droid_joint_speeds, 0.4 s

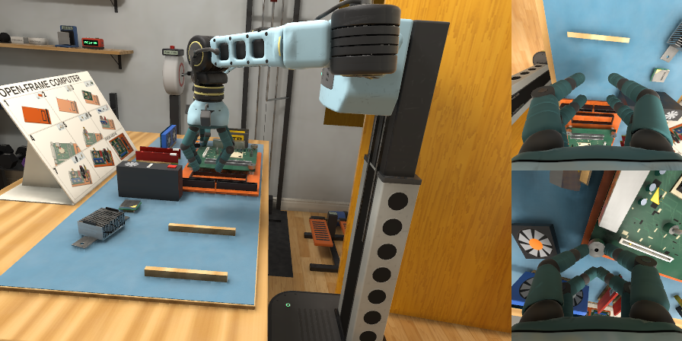R joints 92 34 -113 93 -92 64 127, 508 -135 54, 8 3 -100, -38 93 0, 16, tips 18 -16 130, 19 16 130, -19 5 126, -19 -5 127. L joints 108 78 -113 120 90 -83 -134, 402 320 143, 0 0 -100, 100 8 0, 31, tips 18 23 131, 19 -24 131, -19 -23 131, -19 23 131. Torso joints 748. Base. Camera 289 1030 396, 1 -94 -35, -100 -4 6

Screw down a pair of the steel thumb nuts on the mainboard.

[0.00, 0.00, 0.01, 0.00, 0.00, 0.01, 0.06, 0.99, 0.000, 0.000, 0.000, 0.000, -0.004, 0.000, 0.000, 0.000, 0.000, 0.000, 0.000, 0.000, 0.00, 0.00, 0.00, 0.00, 0.00, 0.00, 0.00, 0.73, 0.000, 0.000, 0.000, 0.000, 0.000, 0.000, 0.000, 0.000, 0.000, 0.000, 0.000, 0.000, 0.000, 0.000, 0.000, 0.000]
